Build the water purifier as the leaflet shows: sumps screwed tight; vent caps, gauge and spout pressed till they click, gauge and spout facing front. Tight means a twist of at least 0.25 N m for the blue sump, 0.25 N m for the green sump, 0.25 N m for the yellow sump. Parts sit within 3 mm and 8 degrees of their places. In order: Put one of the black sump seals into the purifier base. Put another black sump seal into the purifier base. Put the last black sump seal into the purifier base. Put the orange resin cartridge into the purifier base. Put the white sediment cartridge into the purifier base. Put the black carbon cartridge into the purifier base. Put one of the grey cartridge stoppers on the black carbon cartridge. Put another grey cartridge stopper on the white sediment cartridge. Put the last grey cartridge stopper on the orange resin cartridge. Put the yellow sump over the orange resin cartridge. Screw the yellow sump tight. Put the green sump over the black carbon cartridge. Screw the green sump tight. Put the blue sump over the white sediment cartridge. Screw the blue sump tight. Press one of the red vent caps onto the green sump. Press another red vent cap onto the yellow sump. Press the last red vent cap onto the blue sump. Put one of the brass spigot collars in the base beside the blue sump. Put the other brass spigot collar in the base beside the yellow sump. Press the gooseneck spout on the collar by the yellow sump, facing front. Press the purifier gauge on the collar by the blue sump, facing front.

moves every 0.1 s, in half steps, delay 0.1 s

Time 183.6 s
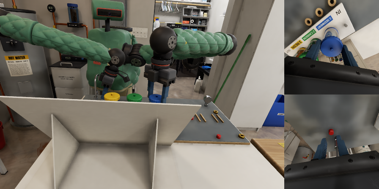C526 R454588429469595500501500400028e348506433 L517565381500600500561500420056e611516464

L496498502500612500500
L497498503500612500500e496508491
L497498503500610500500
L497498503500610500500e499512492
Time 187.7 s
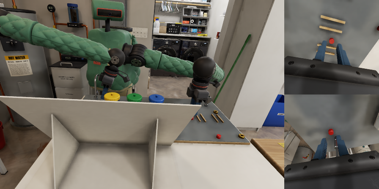C526 R454588429469595500501500400028e348506433 L565590402500600500502500400028e628571504

L499506503
L499516503
L499524503
L497526503
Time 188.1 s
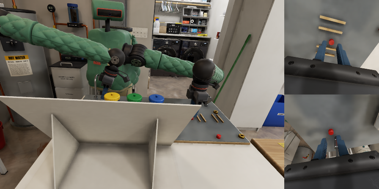C526 R454588429469595500501500400028e348506433 L565592401500600500501500400028e628572504

L497520503
L499512503
L499506503
hold
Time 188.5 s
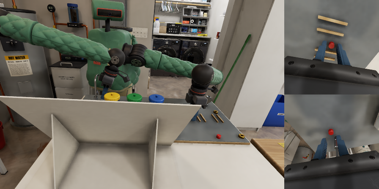C526 R454588429469595500501500400028e348506433 L565597401500600500501500400028e628574506

hold
L499496503498500501472
hold
hold
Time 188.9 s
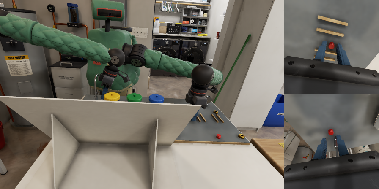C526 R454588429469595500501500400028e348506433 L565597402500600500501500400028e628574506

hold
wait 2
L498494501
L496478502
L494458502
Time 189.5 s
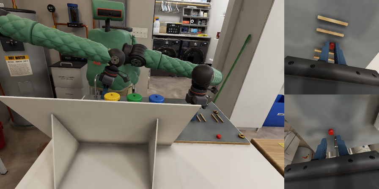C526 R454588429469595500501500400028e348506433 L565597401500600500501500400015e628574506

L490430502
L484408498e499450463
L471400493
L457402490
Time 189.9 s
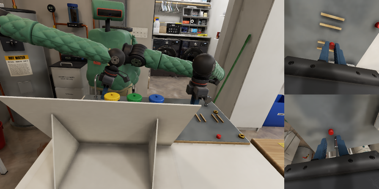C526 R454588429469595500501500400028e348505433 L562581401500600500501500400015e628565499

L439410485
L427424481
L414436478
L407450477
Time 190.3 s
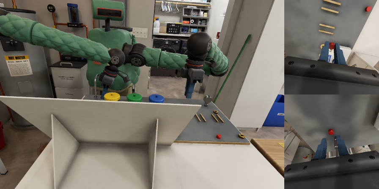C526 R454588429469595500501500400028e348506433 L551565397500600500501500400015e626551489

L404462474
L401472473e462410431
L397478472e453414426
L399484472e448418429
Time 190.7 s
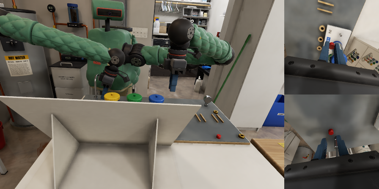C526 R454588429469595500501500400028e348506433 L528556390501600500501500400015e617525471

L396484471e441418428
L399488473e437428429
L407490477e440438436
L422496481e449454448
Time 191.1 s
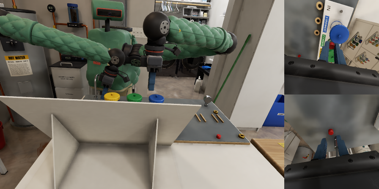C526 R454588429469595500501500400028e348506433 L508554384501600500501500400015e608512460

L446502486e460474458
L468506492
L487504499
L496498502
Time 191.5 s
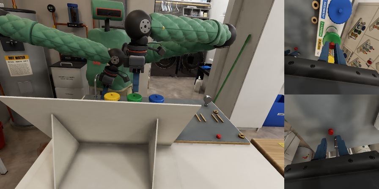C526 R454588429469595500501500400028e349505433 L496555380500600500501500400015e600504452

hold
hold
L497504503
L499510503
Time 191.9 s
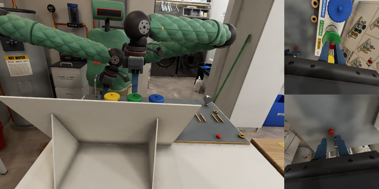C526 R454588429469595500501500400028e349505433 L496555380500600500501500400015e600504452

L499512503
L499512503
L499510503
L499510503
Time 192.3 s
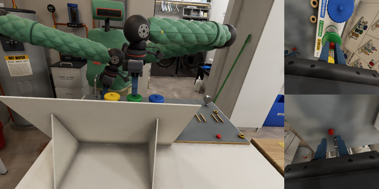C526 R454588429469595500501500400028e349505433 L496559380500600500501500400015e600505452

L497512503
L497508503
L497508503
hold
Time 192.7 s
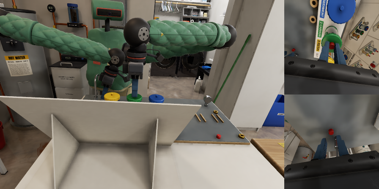C526 R454588429469595500501500400028e349505433 L496560380500600499502499400015e600505452

L499504503502500499500
L499500503
hold
hold
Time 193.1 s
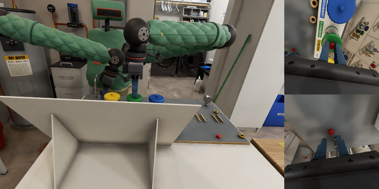C526 R454588429469595500501500400028e349506433 L496560380500600500502500400015e600505451

L497494503
L497488503
hold
hold
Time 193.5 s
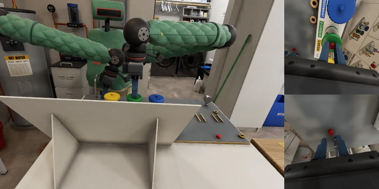C526 R454588429469595500501500400028e349506433 L496560380500600501502501400015e600505451

hold
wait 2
L497490503
hold
hold
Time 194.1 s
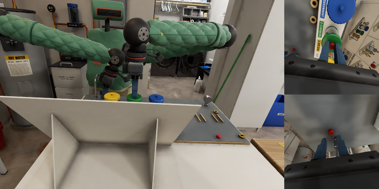C526 R454588429469595500501500400028e349505433 L496560380500600500502500400015e600505452

L497492503500500500510
hold
hold
hold
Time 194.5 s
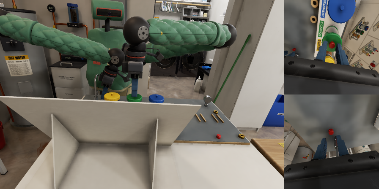C526 R454588429469595500501500400028e349505433 L495559381500600500502500400025e599505451

R501504502 L503490501
R499514503 L504474500
R499522503 L526468500e509512507
R497528503 L561472496e529532522
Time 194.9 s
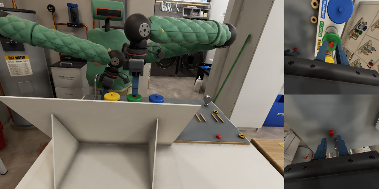C526 R454591429469595500501500400028e349506433 L497556380500600500501500400025e600504452

R499526503 L588488493500500500503e540546533
R501516502 L599500492
R499510503 L603508491
L600510490
